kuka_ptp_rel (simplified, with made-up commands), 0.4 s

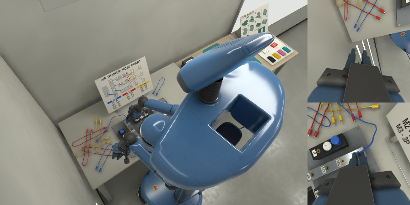R joints -22 11 69 26 -58 -54, 514 50 84, 22 50 -84, 91 -41 0, 12. L joints 6 -28 140 -23 -97 -52, 294 325 256, 19 41 -89, -60 -67 -43, 22. Torso joints 845. Base. Camera -149 500 1586, 36 -39 -85, -70 -72 4

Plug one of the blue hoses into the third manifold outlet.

R: PTP_REL {A1 -0.15, A2 0.40, A3 -2.96, A4 0.69, A5 2.37, A6 -1.22}
R: GRIP(0.0)
L: PTP_REL {A1 -0.05, A2 -0.02, A3 0.02, A4 -0.02, A5 -0.01, A6 0.05}
